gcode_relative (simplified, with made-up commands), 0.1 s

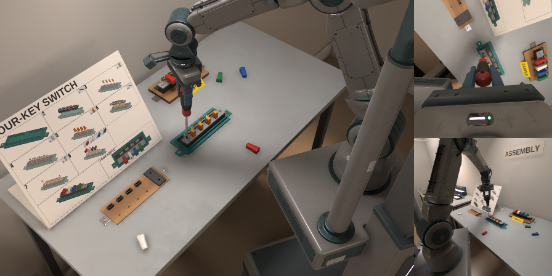R 356 396 208, 0 0 -100, 99 13 0, 31. Base. Camera -538 646 1076, 63 -22 -75, -33 -95 1

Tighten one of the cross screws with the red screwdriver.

G91 G1 X0.4 Y-0.1 Z1.0 A0.0 B0.0 C-8.3 S21.6
